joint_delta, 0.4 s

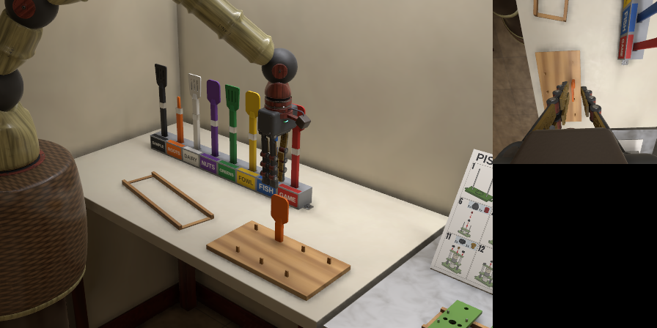R joints 49 30 24 76 1 51 -139, 465 -501 185, 0 2 -100, 100 -1 0, 26. Torso joints 281. Base. Camera -670 -1440 889, 67 61 -42, 67 -74 0

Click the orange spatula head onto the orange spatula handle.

R517520497481494498487500 B500500500
